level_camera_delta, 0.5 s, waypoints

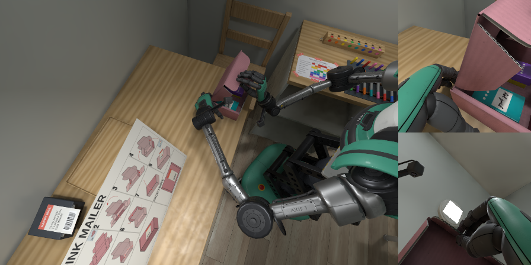R 172 591 463, -90 -16 40, 11 -98 -14, 0, tips 16 40 124, 21 53 125, 4 53 125, -13 51 121, -27 48 109. L 88 719 418, 48 85 23, 43 1 -90, 96, tips 15 13 123, 21 -105 124, 4 -106 125, -12 -107 122, -28 -105 102. Base. Camera 1570, 2 93 37, 100 -2 0

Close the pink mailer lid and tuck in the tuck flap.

R546513480491500480500t501527487i499485493m500491496r501496498l500500500 L500500500t500500500i500508502m500500500r500500500l500500500 B500500500
